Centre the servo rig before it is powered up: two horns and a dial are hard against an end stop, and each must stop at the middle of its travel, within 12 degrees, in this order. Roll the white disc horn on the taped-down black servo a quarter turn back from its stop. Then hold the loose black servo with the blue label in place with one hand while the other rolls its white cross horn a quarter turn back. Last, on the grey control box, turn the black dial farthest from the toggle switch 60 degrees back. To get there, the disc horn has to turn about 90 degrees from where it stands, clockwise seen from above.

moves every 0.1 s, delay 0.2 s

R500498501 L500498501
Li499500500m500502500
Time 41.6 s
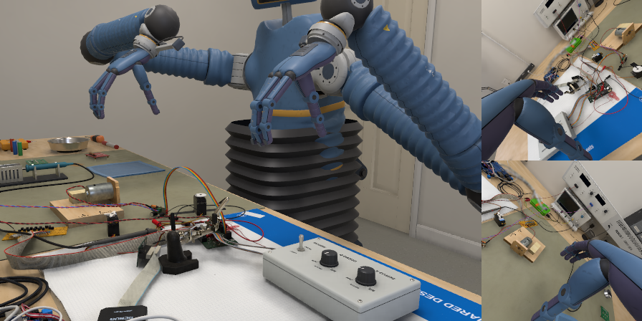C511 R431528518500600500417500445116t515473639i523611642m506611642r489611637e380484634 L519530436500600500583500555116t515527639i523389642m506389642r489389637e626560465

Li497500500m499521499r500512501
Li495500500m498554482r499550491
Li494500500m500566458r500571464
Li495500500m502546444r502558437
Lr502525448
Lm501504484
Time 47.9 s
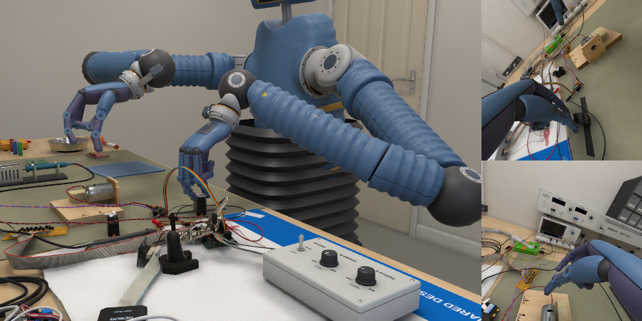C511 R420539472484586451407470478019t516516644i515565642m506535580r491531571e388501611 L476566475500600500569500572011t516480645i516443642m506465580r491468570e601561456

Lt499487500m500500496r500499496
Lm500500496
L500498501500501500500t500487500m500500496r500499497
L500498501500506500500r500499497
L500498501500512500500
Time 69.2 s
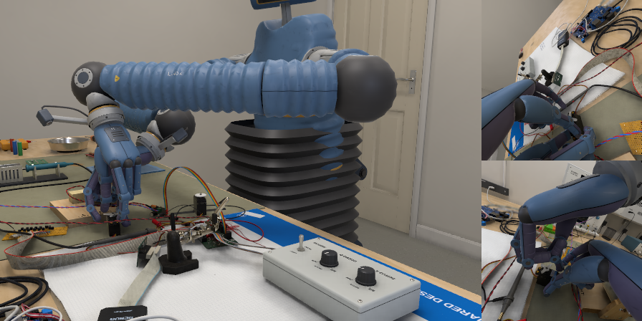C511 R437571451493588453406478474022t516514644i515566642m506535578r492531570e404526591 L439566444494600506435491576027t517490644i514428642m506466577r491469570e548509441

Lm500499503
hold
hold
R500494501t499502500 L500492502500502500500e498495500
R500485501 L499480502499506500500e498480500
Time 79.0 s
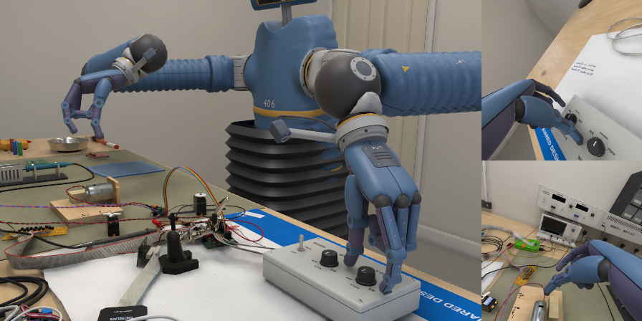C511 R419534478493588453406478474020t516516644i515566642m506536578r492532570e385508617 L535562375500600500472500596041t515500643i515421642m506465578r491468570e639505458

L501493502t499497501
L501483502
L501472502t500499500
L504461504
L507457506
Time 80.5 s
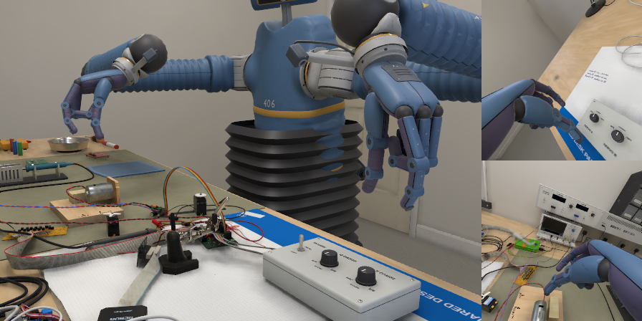C511 R419534478493588453406478474020t516516644i515566642m506536578r492532570e385508617 L541539378500600500472500596039t515497643i515421642m506465580r491468570e642505460

hold
hold
hold
hold
hold
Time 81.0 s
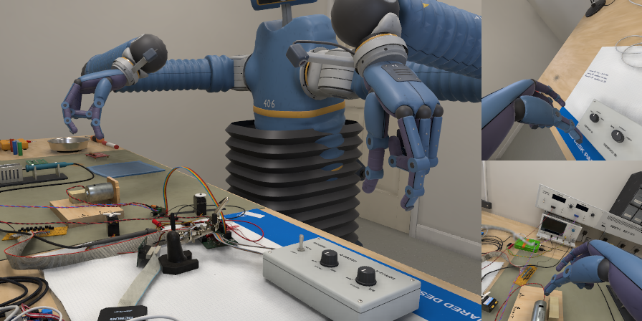C511 R419534478493588453406478474020t516516644i515566642m506536578r492532570e385508617 L541539378500600500472500596039t515497643i515421642m506465580r491468570e643505460

done
